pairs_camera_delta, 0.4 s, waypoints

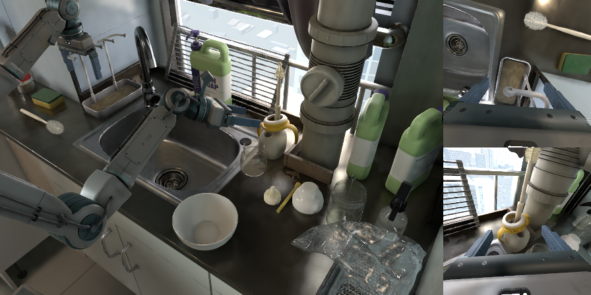R 72 -84 1025, 92 12 37, 30 38 -87, 98. L -440 -245 1201, 4 76 65, -88 -29 38, 110. Camera 744, -4 -75 -66

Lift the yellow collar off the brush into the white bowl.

R: position x=+2 y=-1 z=+10 rotation rx=+0.0 ry=+0.7 rz=-1.1 | L: position x=+0 y=+0 z=-1 rotation rx=+0.0 ry=+0.0 rz=-0.1
